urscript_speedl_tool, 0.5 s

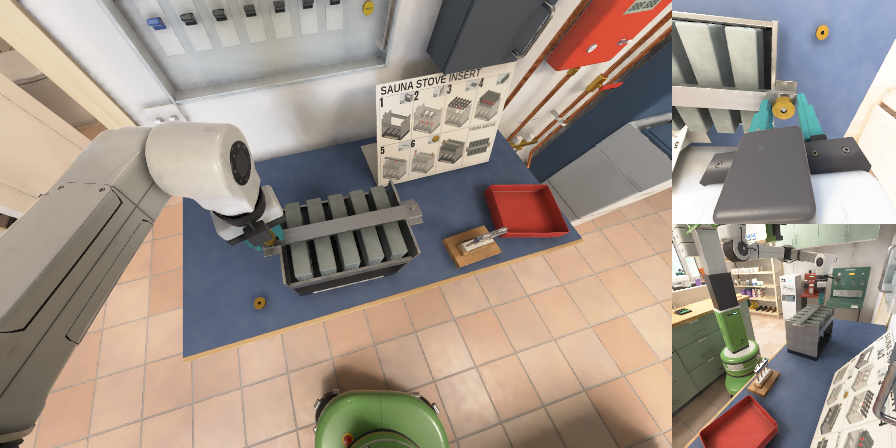R -135 412 156, 0 100 0, -88 0 -47, 37. Camera 650, 0 91 41, 100 0 0

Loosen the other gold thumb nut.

speedl(in_tool([0.000, -0.002, 0.000, 0.00, 0.00, 0.22]), a=5)
rq_move(203)
